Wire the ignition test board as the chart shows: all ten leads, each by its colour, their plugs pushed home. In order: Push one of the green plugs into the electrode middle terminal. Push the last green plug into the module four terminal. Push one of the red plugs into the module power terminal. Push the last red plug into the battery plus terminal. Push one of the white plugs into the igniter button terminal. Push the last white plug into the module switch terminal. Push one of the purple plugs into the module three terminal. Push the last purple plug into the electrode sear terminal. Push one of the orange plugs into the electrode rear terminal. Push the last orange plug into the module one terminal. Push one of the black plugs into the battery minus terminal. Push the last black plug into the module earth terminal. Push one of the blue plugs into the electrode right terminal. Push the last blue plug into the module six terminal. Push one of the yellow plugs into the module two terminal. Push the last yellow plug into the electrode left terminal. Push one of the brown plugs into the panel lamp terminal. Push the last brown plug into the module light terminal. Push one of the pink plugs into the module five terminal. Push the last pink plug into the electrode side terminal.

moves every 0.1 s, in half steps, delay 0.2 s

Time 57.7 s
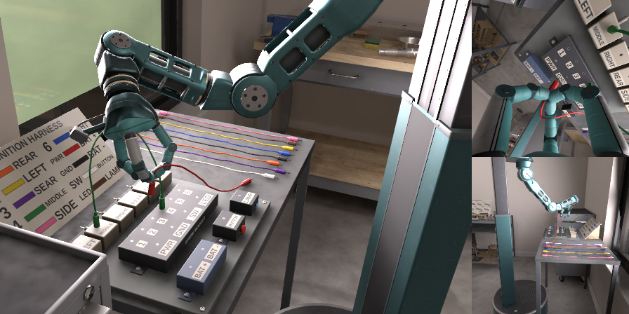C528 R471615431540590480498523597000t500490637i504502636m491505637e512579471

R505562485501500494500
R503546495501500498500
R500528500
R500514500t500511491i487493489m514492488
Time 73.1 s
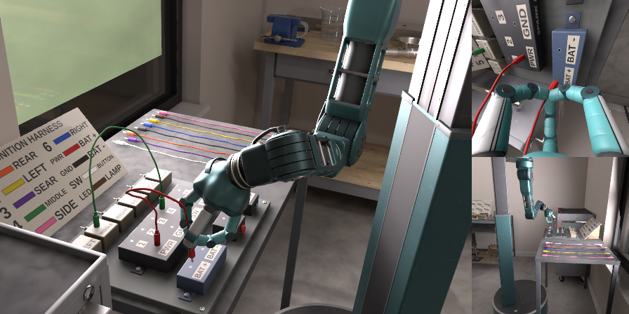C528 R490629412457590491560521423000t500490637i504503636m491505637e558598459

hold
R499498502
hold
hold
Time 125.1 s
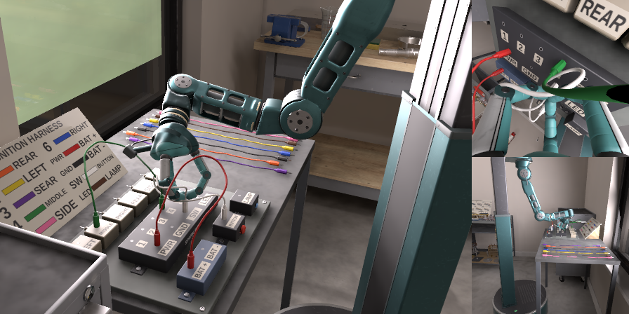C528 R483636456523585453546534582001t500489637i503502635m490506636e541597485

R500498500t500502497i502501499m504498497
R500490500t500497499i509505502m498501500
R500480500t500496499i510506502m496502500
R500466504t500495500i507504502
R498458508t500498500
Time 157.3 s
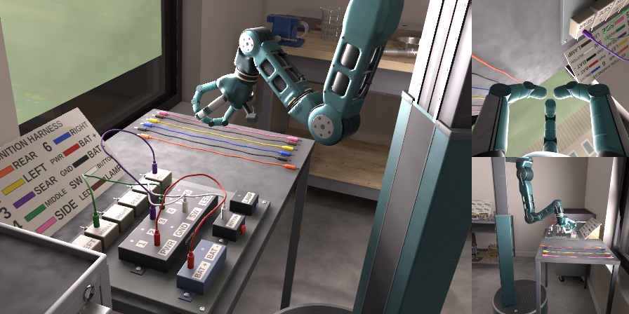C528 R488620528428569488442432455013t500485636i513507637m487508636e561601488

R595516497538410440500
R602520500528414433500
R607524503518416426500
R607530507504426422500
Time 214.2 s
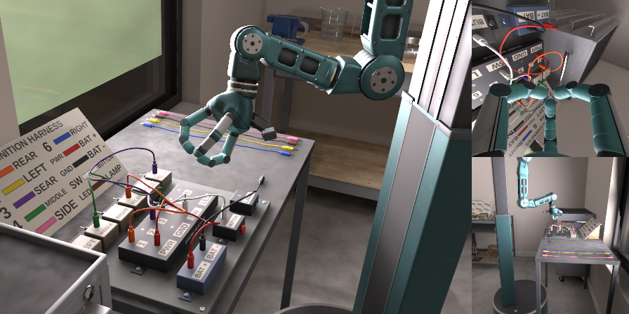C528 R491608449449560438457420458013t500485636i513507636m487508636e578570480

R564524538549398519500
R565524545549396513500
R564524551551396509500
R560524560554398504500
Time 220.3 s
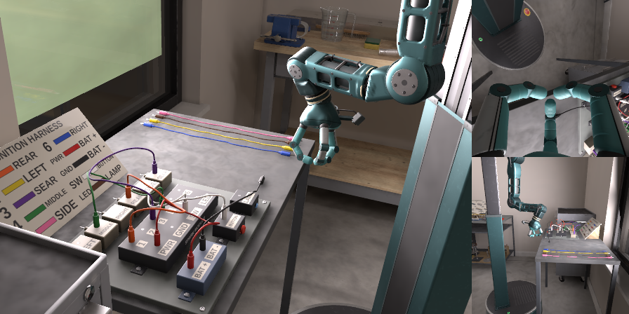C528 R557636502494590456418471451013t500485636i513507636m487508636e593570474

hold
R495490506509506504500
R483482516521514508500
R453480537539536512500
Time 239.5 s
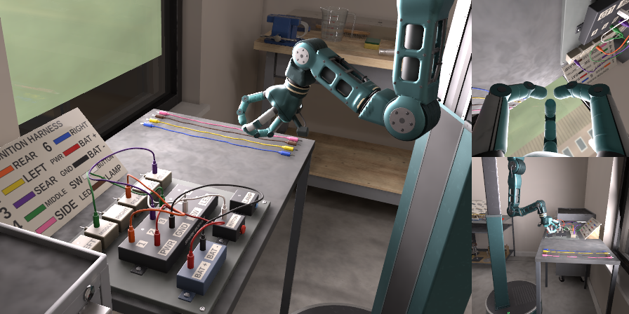C528 R515621520428569488443432453014t500485636i513508636m486508637e590589476

R539518572528408433500
R538522569519410429500
R537524567511414426500
R534528559503424428500
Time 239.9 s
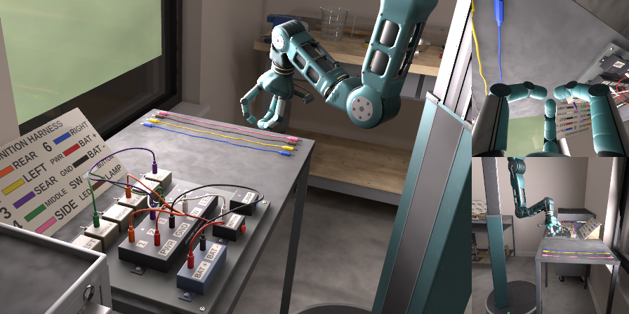C528 R525626535478594474468468411014t500485636i513508636m486508637e574588492

R528530549499438437500
R520528536496454454500
R516526523497470470500
R510524511499484484500
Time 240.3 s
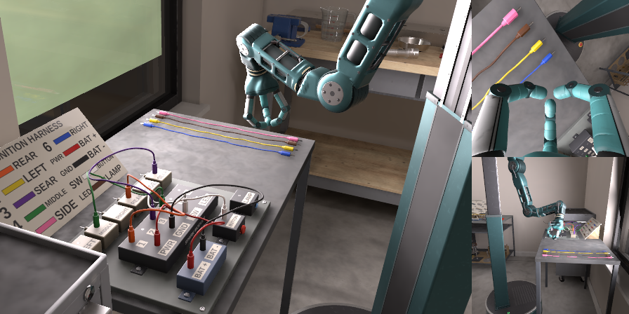C528 R533632547540589480506476403014t500485636i513508636m486508637e562584500

R505520504499494493500
hold
R500504500
hold
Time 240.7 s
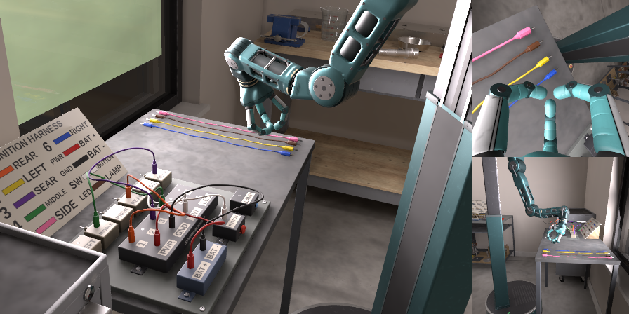C528 R535636549549585482511474404014t500485636i513508636m486508637e560584501

hold
R508512497502498501500
R518524495502494501500
R525540494500492500500
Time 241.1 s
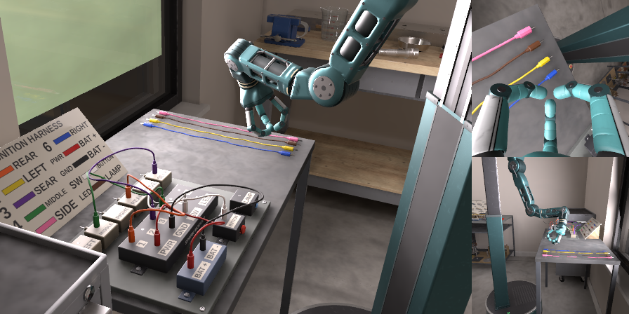C528 R535636549548586482511474404014t500485636i513508636m486508637e561584500

R527548495500494500500
R523548493500496500500
R520540492
R514530494
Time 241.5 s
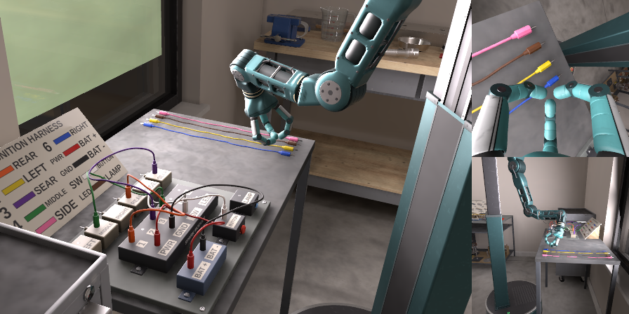C528 R541646548549586485516474405014t500485636i513508636m486508637e565586498

R514522494
R511514496
R508508497
R506504496
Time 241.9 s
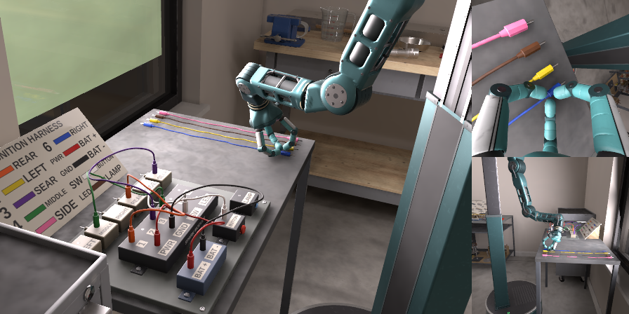C528 R543651547549586485516474405014t500485636i513508636m486508637e567586496

hold
hold
Rm501500500
Rt500503500i498499500m502499500
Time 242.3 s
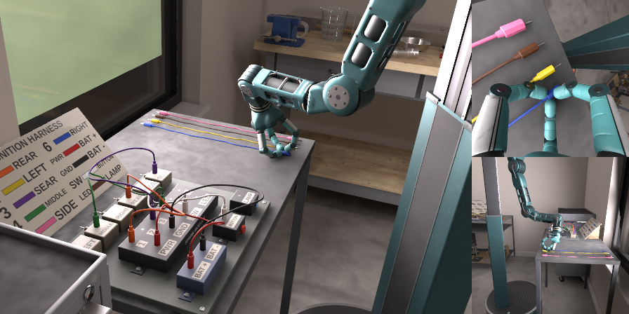C528 R544651547549586486516475405013t500485636i513508636m487508636e568587496

Rt500505500i496498500m504498500
Ri500500501m504498500
Rt500501499i498499499m502499499
Rt500504497i495497497m506497496
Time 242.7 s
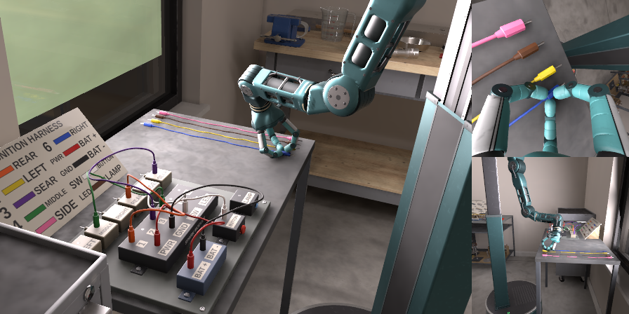C528 R544651547549586486516475405010t500487637i512507636m488507637e568587496

hold
hold
hold
Rt500504498i497499500m505497497
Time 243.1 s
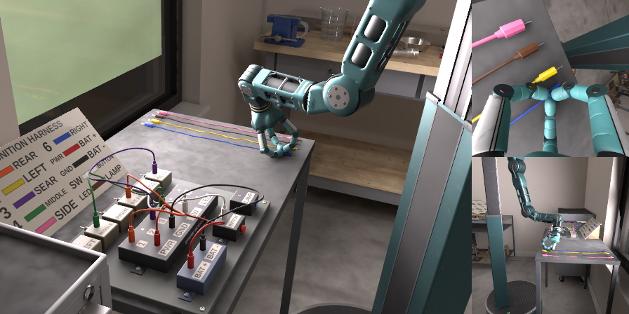C528 R544651547549586486516475405005t500489636i509505634m490506636e568587496

R501500498i497498499m505497496
R501494498t500505497m506496495
R501482498t500505497i497498499m507496495
R501470498t500506497
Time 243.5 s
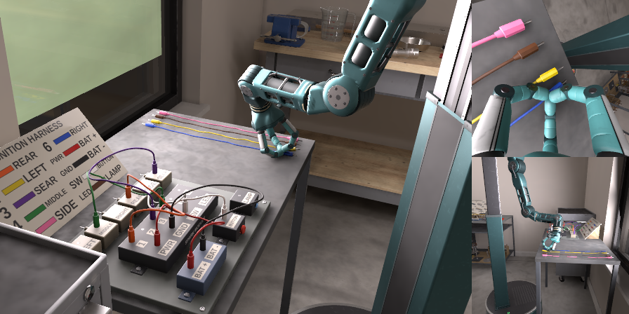C528 R544651547549586485516475405002t500490636i506503633m490506636e568587496

R500458500m507496495
R500452500i496498498m508496495
R500456500t500506496
R500466500
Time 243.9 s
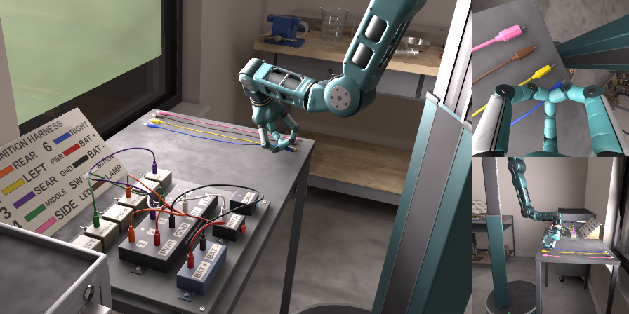C528 R544644546549586485516475405001t500490636i506503633m491505636e569587495

R500482500
hold
hold
hold
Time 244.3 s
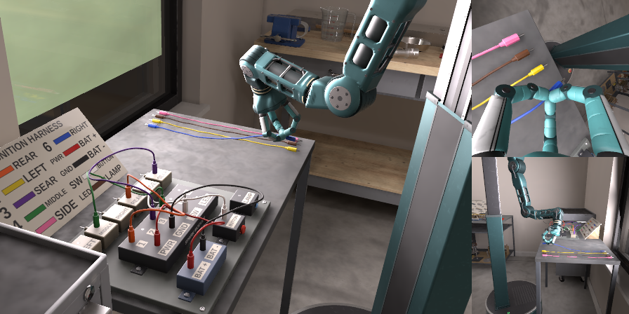C528 R544638546549586485516475405001t500490637i506503634m491505637e569587495

hold
Ri496498500
hold
hold
Ri496498501
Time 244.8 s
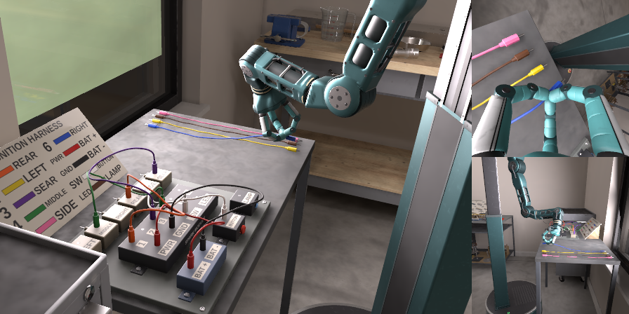C528 R544638546549586485516474405001t500490637i505503634m491505637e569587495

hold
hold
Ri496498500m508495493
hold
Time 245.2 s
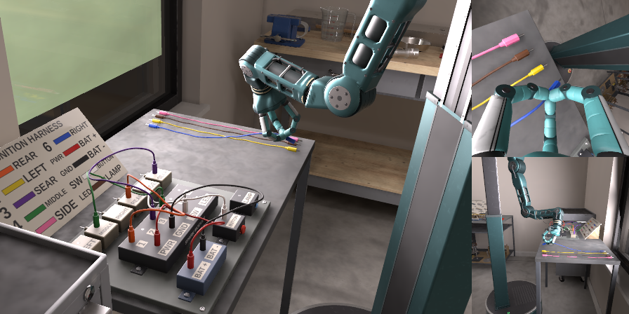C528 R544639546549586485516474405001t500490637i505503636m491505637e569587495

hold
hold
hold
R514494494t500503498i497498497m503498498
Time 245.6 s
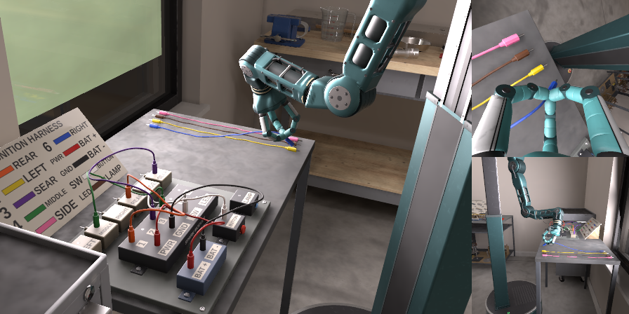C528 R544639546549586485516474405001t500490637i505503637m491505637e569587495

R527484482502500501500t500506496i493496494m507496495
R523470456503498508500t500509493i489494490m511494491
R505456429503498512500t500510493i489493491m512493491
R467450411505496518500i488493490m513493489
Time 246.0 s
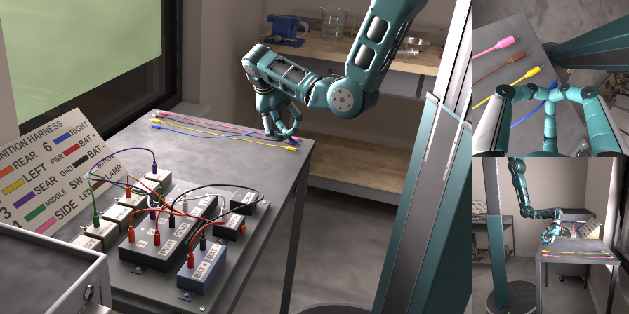C528 R547636544548586486516475404001t500490637i504502636m491505637e573588491

R433450403507496523500t500511491i487492488m514492488
R412452402506496525500t500512491i485492487m515491487
R405456407504496524500t500513490i485491486m516491486
R399460409504496524500
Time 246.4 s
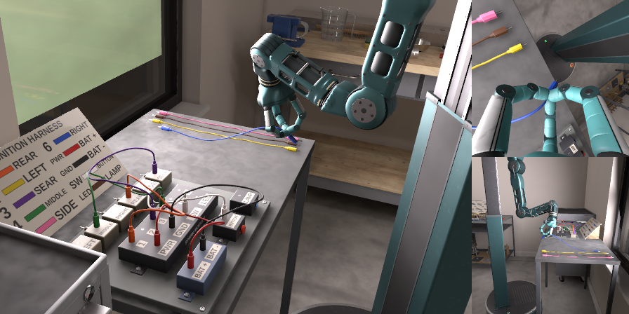C528 R539626526535593491522483404000t500490637i504502636m491505637e578589484

R397464410506496525500
R394466411505496527500
R394466411503496526500
R393468413504496524500
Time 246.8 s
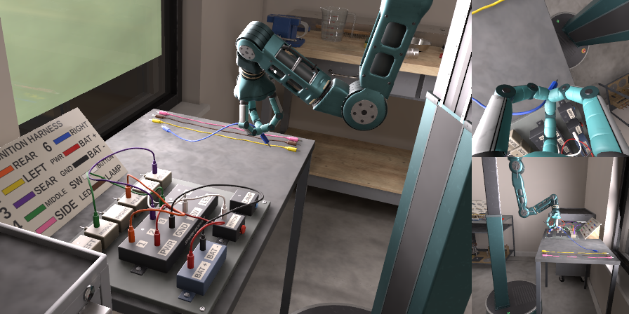C528 R516618505517599497529492404000t500490637i504502636m491505637e570588483

R390472414506498525500
R392476415506498525500
R392478415506496525500
R392480415506494525500
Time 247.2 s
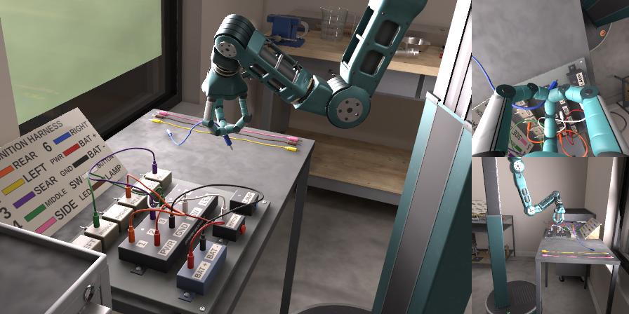C528 R496612489502600501531500405000t500490637i504502636m491505637e557585477

R392484415505496527500
R390492416505496527500
R391502418506496525500
R397518424506496525500
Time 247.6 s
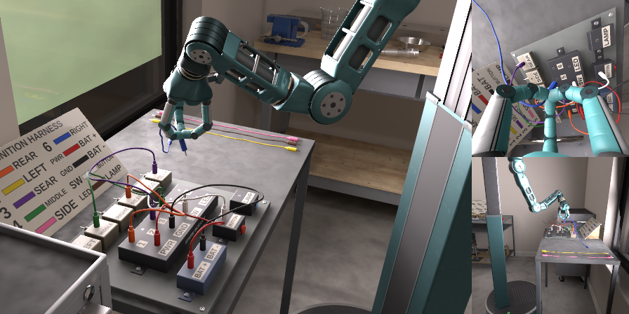C528 R474609471484599505533510406000t500490637i504502636m491505637e545579469

R407534431505496522500
R428552447503496517500
R450566465501498512500
R475572483501498507500
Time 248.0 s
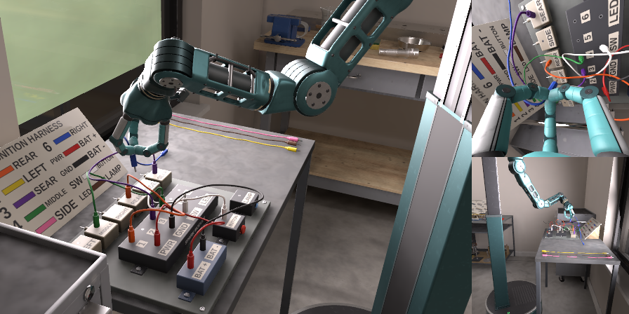C528 R453613455469595508534519408000t500490637i504502636m491505637e536571460

R489564495
R499546502
R501528503499500502500
Rt500510493i489493491m512493490
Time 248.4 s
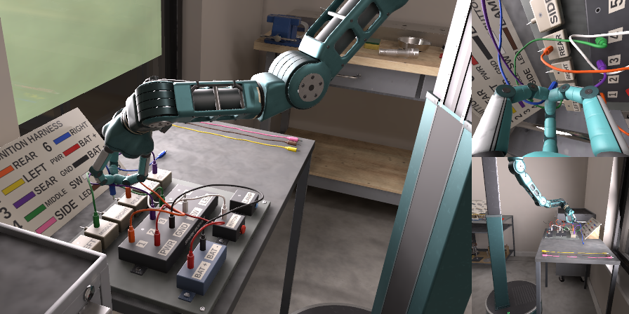C528 R448627452465593508534521408000t500490637i504502636m491505637e534569458

R502504501
R500500500
hold
hold
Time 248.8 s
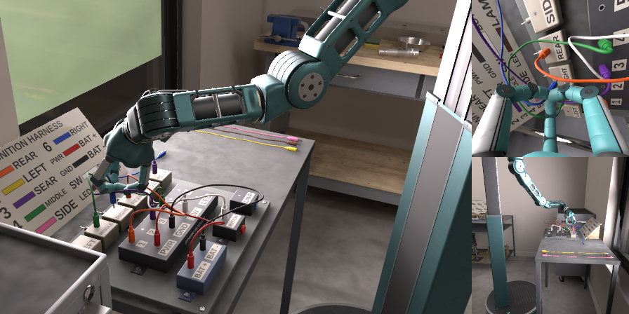C528 R448629452464593508534521408000t500490638i504502636m491505637e534569458

hold
hold
hold
hold
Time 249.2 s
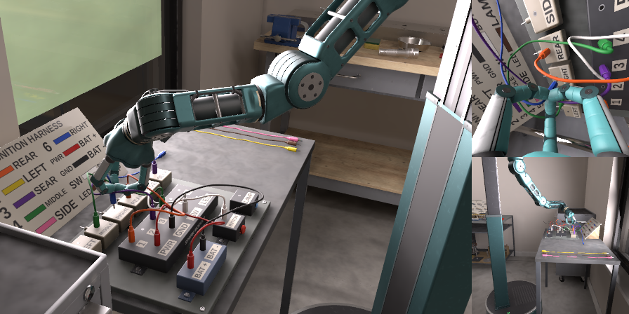C528 R448629452464593508534521408000t500490638i504502636m491505637e534569458

hold
hold
hold
hold
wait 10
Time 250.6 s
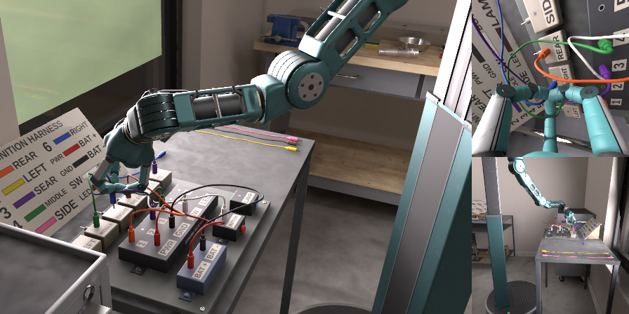C528 R448629452464593508534521408000t500490638i504502636m491505637e534569458

hold
hold
hold
hold
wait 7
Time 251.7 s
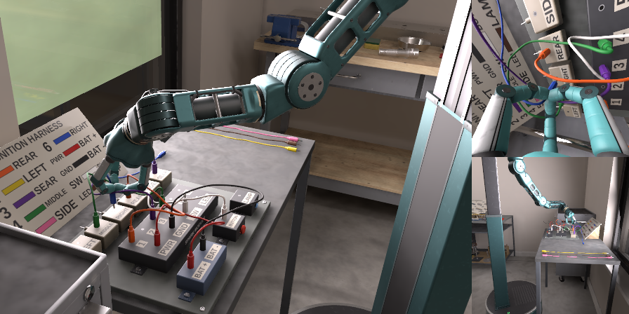C528 R448629452464593508534521408000t500490638i504502636m491505637e534569458

hold
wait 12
R500500500503500499500
R500502500505500498500
R498504499
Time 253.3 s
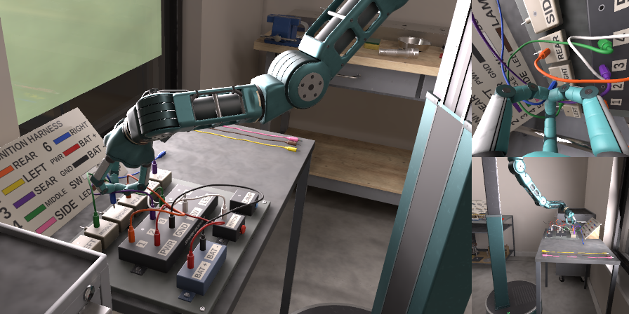C528 R448629452464593509534521408000t500490638i504502636m491505637e534569458

R498506499
R498508499
R498508499
R500510500
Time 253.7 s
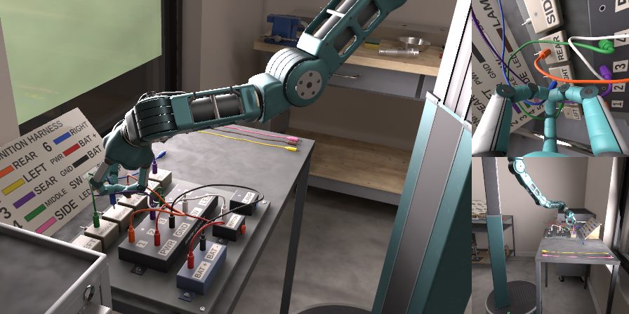C528 R448630452465593510534523409000t500490638i504502636m491505637e532567457

R500510500
R500510500
R502510501
R502510501t500511492i487493489m513492489
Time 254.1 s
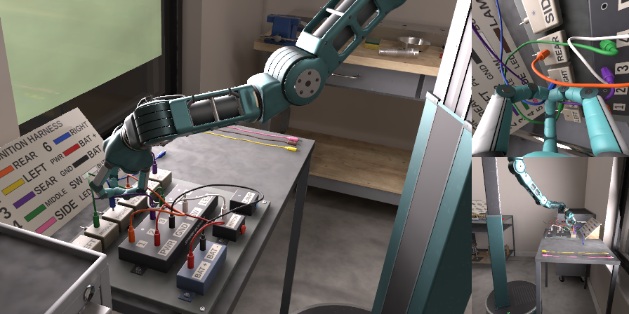C528 R447632452465593510534523409000t500490638i504502636m491505637e532567457

Rt500512490i486492487m515491487
Rt500513490i485491486m516491486
hold
hold
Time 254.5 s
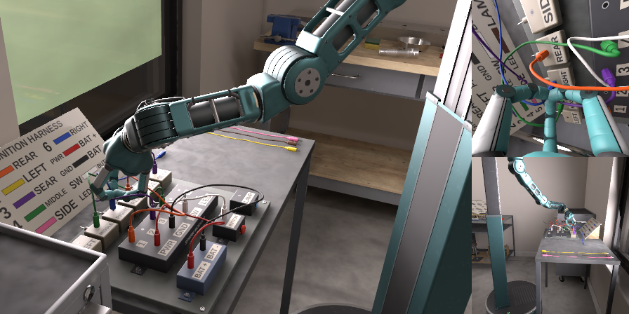C528 R447633452465593510534523409000t500490638i504502636m491505637e532566457

R502512501
R502520501
R502526501
R502532501
R500530500
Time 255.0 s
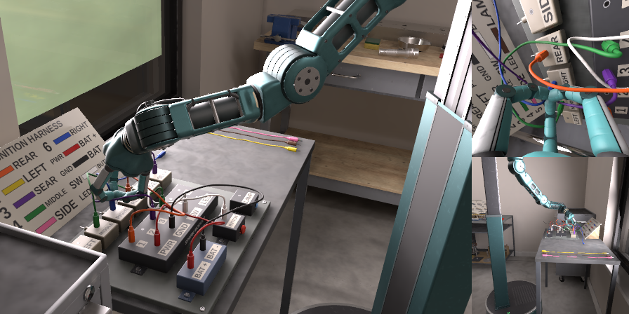C528 R447634452464593510534523409000t500490637i504502636m491505637e531566456

R500530500
R500532500
hold
hold
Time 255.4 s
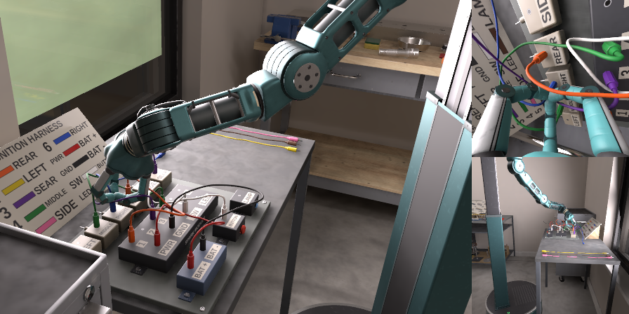C528 R447635452463592510533524409001t500490637i504502635m491505636e530564456

R500514500499500497500i485491488
R500500500500500500500t500509493i490494492m512493491
R503492499t500501497i501500497m503498496
R507482499t500496499i508505500m497502499
R519464498t500495500i509505501m496503500
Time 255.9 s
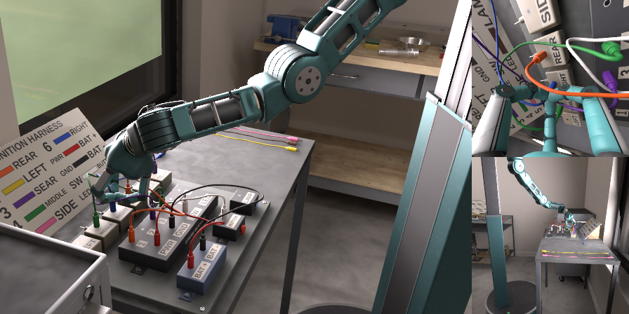C528 R447634452463592510533524409000t500490637i504502636m491505637e532567457

R532452498496504503500t500495500
R535440497491510509500t500498500
R523432498480520519500
R497432505463538535500
